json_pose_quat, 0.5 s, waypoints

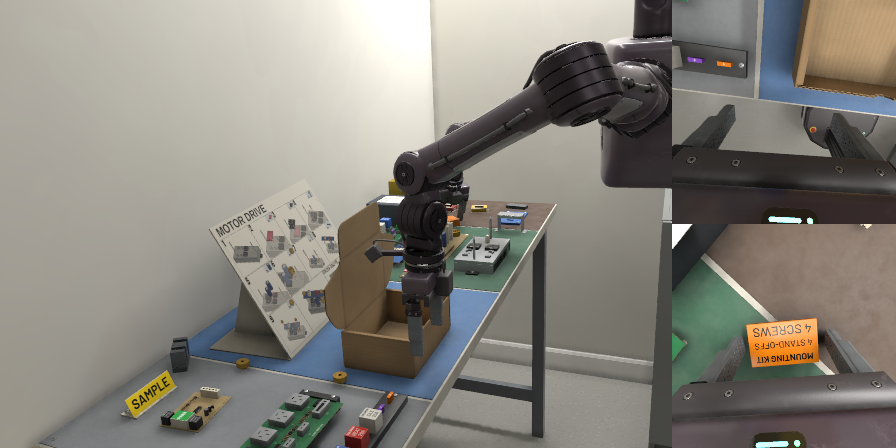R 606 -493 22, 21 -22 -95, -71 -71 0, 92. L 391 437 101, 0 0 -100, 0 -100 0, 110. Base. Camera 77 1441 616, 41 -87 -28, -91 -40 -8
{"right": {"position": [0.606, -0.493, 0.022], "rotation": [0.060, 0.913, -0.378, 0.142], "gripper": 0.092}, "left": {"position": [0.391, 0.437, 0.101], "rotation": [0.000, -1.000, 0.000, 0.001], "gripper": 0.110}, "base": [0.000, 0.000, 0.000]}

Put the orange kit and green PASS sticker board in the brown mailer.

{"right": {"position": [0.607, -0.493, 0.020], "rotation": [0.059, 0.913, -0.378, 0.143], "gripper": 0.089}, "left": {"position": [0.391, 0.437, 0.102], "rotation": [0.000, -1.000, 0.000, 0.000]}}
